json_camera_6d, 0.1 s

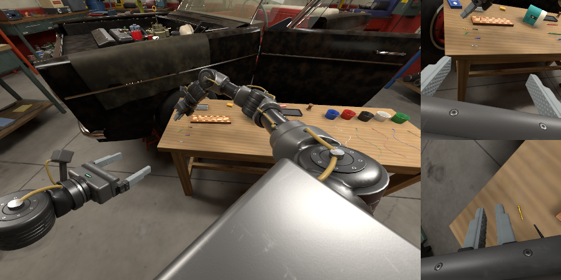R -182 -122 770, -61 47 64, 54 -34 77, 15. L -236 70 419, 41 -31 86, 90 29 -32, 110. Camera 563, 0 -68 -73
{"right": {"position": [-0.182, -0.122, 0.770], "rotation": [-0.583, -0.811, 0.049, 0.539, -0.341, 0.770], "gripper": 0.015}, "left": {"position": [-0.236, 0.070, 0.419], "rotation": [0.150, -0.904, -0.401, 0.899, 0.293, -0.325], "gripper": 0.110}}

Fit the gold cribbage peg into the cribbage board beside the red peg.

{"right": {"position": [-0.177, -0.128, 0.772], "rotation": [-0.681, -0.732, 0.032, 0.548, -0.479, 0.686], "gripper": 0.015}, "left": {"position": [-0.236, 0.070, 0.419], "rotation": [0.150, -0.904, -0.401, 0.899, 0.293, -0.325], "gripper": 0.110}}
